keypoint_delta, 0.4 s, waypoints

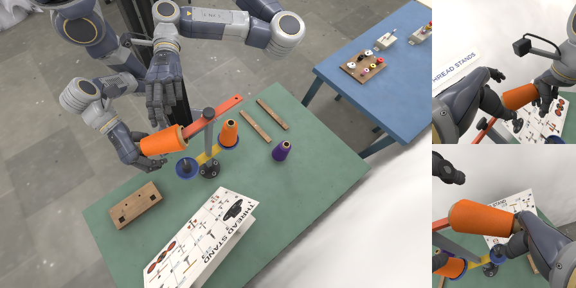R -162 551 213, 70 71 9, 11 2 -99, 32, tips 15 23 124, 24 70 126, 6 71 125, -10 40 66, -21 39 60. L -131 431 265, 6 73 -68, 1 68 73, 85, tips 15 3 124, 24 -97 126, 6 -97 126, -10 -40 66, -21 -39 60. Base. Camera 900, -1 92 40, 100 1 0

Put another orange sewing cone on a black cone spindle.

R502500501499501505500500496t500500500i500500500m500500500r500500500l501500500 L497533466514504512515503501i500499500m500499500r500500500l500500500 B500500500
